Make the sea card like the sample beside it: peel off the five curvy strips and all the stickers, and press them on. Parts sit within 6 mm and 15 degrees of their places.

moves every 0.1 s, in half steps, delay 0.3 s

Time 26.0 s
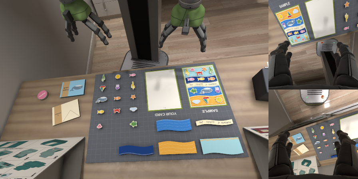C562 R443593359500600500597500474126t518426647i518574647m482574647r482426647e432558431 L529602348500600500403500526126t518574647i518426647m482426647r482574647e524565421

R499498503 L499498503
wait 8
R499500503 L499500503500502500500t500499500i500501500m500501500r500499500
Rt500506500i500494500m500494500r500506500 L499500503500512500500t500494500i500506500m500506500r500494500
R500502504t500512500i500489500m500489500r500511500 L498500501500524500500t500488500i500512500m500512500r500488500
R501506506t500511500i500489500m500489500r500511500 L500502500500542500500t500489500i500511500m500511500r500489500
R499510507t500509499i500490499m500490499r500510499 L500504500500558500500t500491500i500511500m500511500r500489500
R499512507t500506500i500489500m500489500r500511500 L498504501498574501500t500494500i500511500m500511500r500489500
R499512509t500505500i500489500m500489500r500511500 L497504499498586501500t500495500i500511500m500511500r500489500
R499512509t500505500i500490500m500490500r500510500 L497506499500592500500t500495500i500511500m500511500r500489500
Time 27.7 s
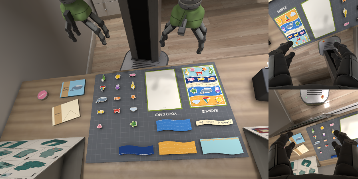C562 R443594360500600500597500474108t518438647i518562647m482562647r482438647e432559431 L529603348500600500412500547107t518562647i518438647m482438647r482562647e524566420

R498512510t500507500i500496500m500496500r500504500 L498508501500592500500t500493500i500511500m500511500r500489500
R498512510t500508500i500496500m500496500r500504500 L498508501500592500500t500492500i500511500m500511500r500489500
R498512510t500500501i500494500m500494500r500506500 L498506501500592500500t500492500i500511500m500511500r500489500
R499512507t500510500i500477498m500477498r500523498 L497504499500592500500t500492500i500505500m500505500r500495500
R499514507t500501500i500500499m500500499r500500499 L497506499500592500500t500491500i500505500m500505500r500495500
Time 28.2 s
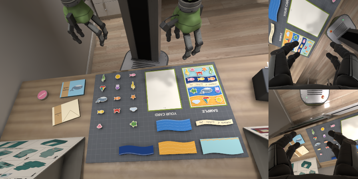C562 R443598362500600500597500474085t518448647i518549647m482549647r482451647e432562433 L529605347500600500471500596081t518552647i518455647m482455647r482545647e524570419

R499514509t500502499i500506500m500506500r500494500 L497508499500592500500t500491500i500504500m500504500r500496500
R498512510 L497508499500592500500t500500499i500502500m500502500r500498500
R498512510 L497506499500594500500t500492498i500515497m500515497r500485497
R498512510 L497506499500594500500t500497500i500502500m500502500r500498500
R499512509e499506509 L498506501500592500500t500495500i500499500m500499500r500501500
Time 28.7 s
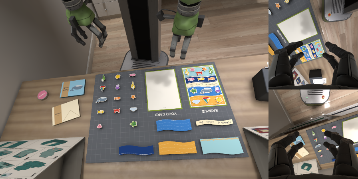C562 R443601363500600500597500474076t518453647i518544646m482544646r482456646e431566435 L528607346500600500552500586058t518539647i518464647m482464647r482536647e524572418

R499514509e498500510 L498506501498592501500t500499501
R499514509e499504509 L497506499498592501500
R499512509 L497506499500594500500
R499512507 L497506499500594500500
R497512508 L497506499500592500500
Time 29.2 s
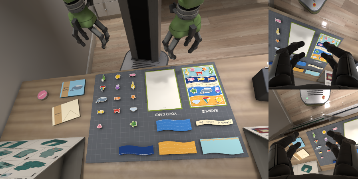C562 R443605365500600500597500474078t518453646i518547647m482547647r482453647e431567437 L528609346500600500598500518051t518534647i518467646m482467646r482533646e524574417

R498514510 L497506499500592500500
R498514510 L497506499500594500500
R499512509e499502509 L498506501498594501500
R499512509e498500510 L498506501498592501500
R499512509 L498506501498592501500
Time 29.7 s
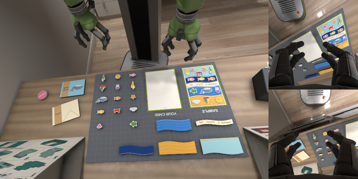C562 R442609367500600500597500474078t518453646i518547647m482547647r482453647e431570439 L527611345500600501579501439052t518534647i518466646m482466646r482534646e523576416

R499512507 L497506499500590500500
R499512507 L497506499499582498500
R499510507 L497504499499570498500
R499506507 L498502501498552501500
R500504504 L501502502500534500500
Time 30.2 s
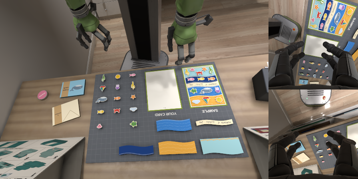C562 R442612368500600500597500474078t518453646i518547647m482547647r482453647e430571441 L527613344500600501509501400052t518534647i518466646m482466646r482534646e523578416

R500502504 L501500502500516500500
hold
hold
L499498503500500500500
hold
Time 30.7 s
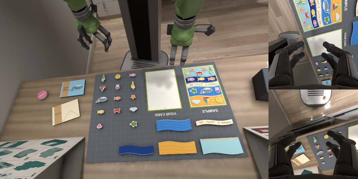C562 R442614369500600500597500474078t518453646i518547647m482547647r482453647e430572442 L527614344500600500474500403052t518534647i518466646m482466646r482534646e523579415

hold
hold
hold
R499498503 L500498504
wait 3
B503499503
B512497513
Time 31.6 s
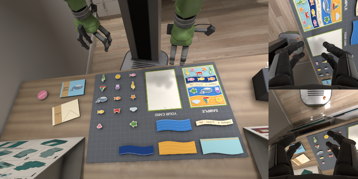C562 R442614369500600500597500474078t518453646i518547647m482547647r482453647e430572442 L527614344500600500474500403052t518534647i518466646m482466646r482534646e523579416

B524494527
R497502497 B536492539
B545490549
B551489554
B552489556
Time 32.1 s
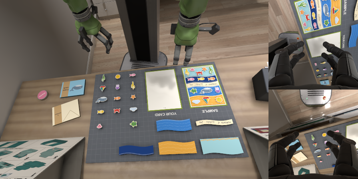C562 R445613360500600500598500481078t518453646i518547647m482547647r482453647e428572431 L531613341500600500481500402052t518534647i518466646m482466646r482534646e523579411

L501498502 B549490553
B542492547
B533493537
B521495523
hold
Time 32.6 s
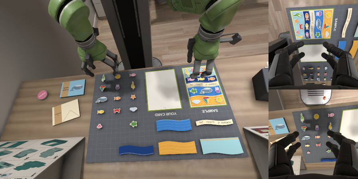C562 R455614330500600501600500500078t518453646i518547647m482547647r482453647e425572398 L543614327500600501500501400052t518534647i518466646m482466646r482534646e522579396

hold
hold
hold
hold
hold
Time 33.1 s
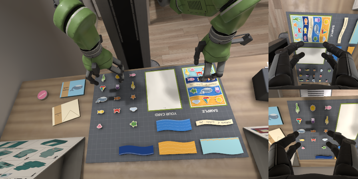C562 R458613326500600500600500504078t518453646i518547647m482547647r482453647e425572392 L547613326500600500504500400052t518534647i518466646m482466646r482534646e522579394

hold
hold
hold
hold
hold
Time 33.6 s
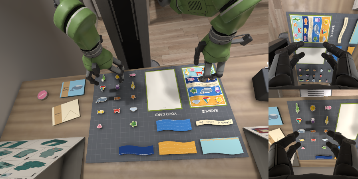C562 R458614324500600500600500504078t518453646i518547647m482547647r482453647e425572391 L547614325500600501504501400052t518534647i518466646m482466646r482534646e522579393

R498504501 L498504501
R499518498e501518497 L499518498e501518497
R500534500e500534500 L500534500e499534498
R499548503e500546500 L499548503e500548500
R497552503e500550500 L499550503e500552500
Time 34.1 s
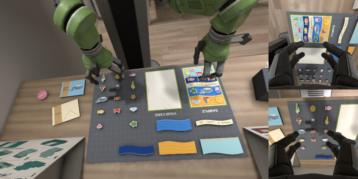C562 R458616325500600500600500504078t518453646i518547647m482547647r482453647e425574391 L547616326500600500504500400052t518534647i518466646m482466646r482534646e522580393

R499550503e500550500 L499548503e500550500
R499544503e499546498 L499542503e500546500
R499540503e501544497 L498542501e500544500
R498534501e501538497 L498534501e501536497
R498520501e502526495 L498520501e501524497
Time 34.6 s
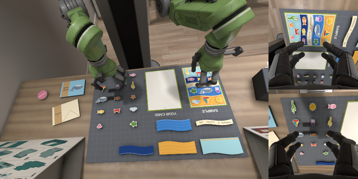C562 R458629325500600500600500504078t518453646i518547647m482547647r482453647e425586391 L547629326500600500504500400052t518534647i518466646m482466646r482534646e522593393

Re501510497 L499504503
Re501502497 Le500502500
hold
hold
L497500499
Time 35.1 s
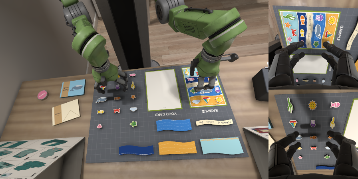C562 R458633325500600500600500504078t518453646i518547647m482547647r482453647e425592391 L547633326500600500504500400052t518534647i518466646m482466646r482534646e522598393

L490500491
L481502482
L467506468
L454510454
L442514440
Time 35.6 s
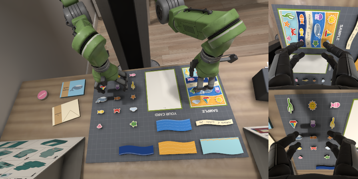C562 R458633325500600500600500504078t518453646i518547647m482547647r482453647e425592391 L545633324500600500504500400052t518534647i518466646m482466646r482534646e522598392

L434516430
L429516426
L429514426
L428516426
L430516428
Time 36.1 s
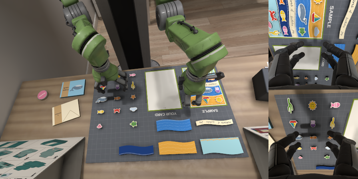C562 R458633325500600500600500504078t518453646i518547647m482547647r482453647e425592391 L530637308500600501504501400052t518534647i518466646m482466646r482534646e520598380

L438514435
L447510447
L459506461
L474502474
L488500488
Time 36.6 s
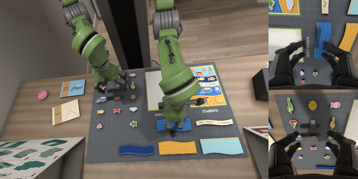C562 R458633325500600500600500504078t518453646i518547647m482547647r482453647e425592391 L513641290500600501504501400052t518534647i518466646m482466646r482534646e515595364

hold
hold
hold
hold
L499508503
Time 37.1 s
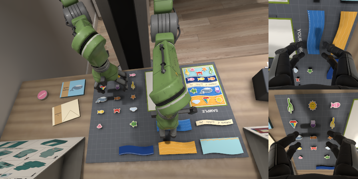C562 R458633325500600500600500504078t518453646i518547647m482547647r482453647e425592391 L510642286500600500504500400052t518534647i518466646m482466646r482534646e513594361

L498518505
L498524505
L499524503
L501518502
L499514503
L499508503
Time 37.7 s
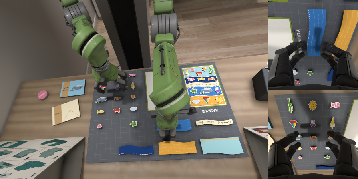C562 R458633325500600500600500504078t518453646i518547647m482547647r482453647e425592391 L510646286500600500504500400052t518534647i518466646m482466646r482534646e513596362

L499504503
L499506503
hold
hold
L499498503r500501501
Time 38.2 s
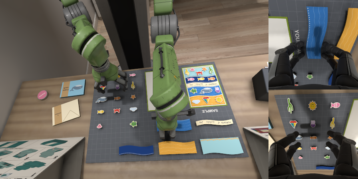C562 R458633325500600500600500504078t518453646i518547647m482547647r482453647e425592391 L510648286500600500504500400052t518534647i518466646m482466646r482534646e513597362

L499492503t500498500i500502501m500502501r500499501
L499490503t500496499i500505499m500505499r500495499
L501490502t500492498i500511498m500511498r500489498
Lt500499500i500501500m500501500r500499500
Lt500502501i500497501m500497501r500503501
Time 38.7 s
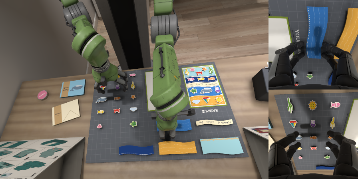C562 R458633325500600500600500504078t518453646i518547647m482547647r482453647e425592391 L510647286500600500504500400048t518532647i518468647m482468647r482532647e513596362

Lt500499501i500500501m500500501r500502501
Lt500492500i500508500m500508500
Lt500488500i500512500m500512500
Lt500499500i500502500m500501500r500498500
Lt500497498i500503498m500503498r500493498
